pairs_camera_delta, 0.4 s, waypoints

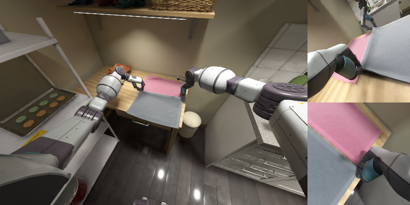R 254 -32 903, -8 94 33, 13 -32 94, 0, tips 19 50 152, 29 70 154, 6 67 153. L -126 -126 986, 19 61 77, -94 34 -3, 0, tips 22 -51 152, 28 -70 155, 6 -65 152. Base. Head 12 48. Camera 1506, 0 -67 -74

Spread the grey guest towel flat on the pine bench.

R: position x=+2 y=-4 z=+2 grip=+10 thumb thumb_x=+2 thumb_y=-8 thumb_z=+1 index index_x=+1 index_y=+4 index_z=+0 middle middle_x=+0 middle_y=+6 middle_z=+1 | L: position x=-5 y=-1 z=+0 grip=+10 thumb thumb_x=+0 thumb_y=+9 thumb_z=+2 index index_x=+2 index_y=-3 index_z=+0 middle middle_x=+0 middle_y=-8 middle_z=+3 | base forward=+0 left=+0 turn_left=+0.0
